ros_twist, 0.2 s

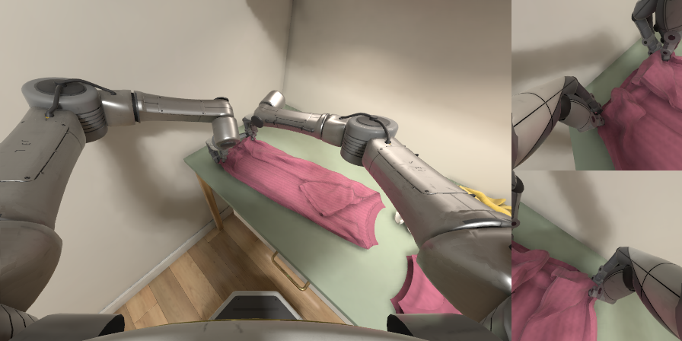R 813 22 796, 1 0 -100, 75 66 0, 0, tips 17 41 135, 25 55 136, 7 56 136, -11 51 131. L 669 142 795, 0 0 -100, -80 -60 0, 0, tips 17 -43 135, 24 -58 136, 5 -57 136, -11 -51 132. Base. Head 0 49. Camera 136 1 1332, 65 0 -76, 0 -100 0

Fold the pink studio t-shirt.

right_twist: {linear: {x: -0.024, y: -0.030, z: 0.077}, angular: {x: 0.00, y: 0.00, z: 0.00}}
right_gripper: {position: 0.000}
right_thumb: {thumb_x: 0.000, thumb_y: 0.000, thumb_z: 0.000}
right_index: {index_x: -0.002, index_y: -0.002, index_z: -0.007}
right_middle: {middle_x: 0.000, middle_y: 0.000, middle_z: 0.000}
right_ring: {ring_x: 0.000, ring_y: 0.000, ring_z: 0.000}
left_twist: {linear: {x: -0.026, y: -0.032, z: 0.076}, angular: {x: 0.00, y: 0.00, z: -0.06}}
left_gripper: {position: 0.000}
left_thumb: {thumb_x: 0.000, thumb_y: 0.000, thumb_z: 0.000}
left_index: {index_x: 0.000, index_y: 0.000, index_z: 0.000}
left_middle: {middle_x: 0.000, middle_y: 0.000, middle_z: 0.000}
left_ring: {ring_x: 0.000, ring_y: 0.000, ring_z: 0.000}
cmd_vel: {linear: {x: 0.000, y: 0.000}, angular: {z: 0.00}}
head: {pan: 0.00, tilt: 0.00}
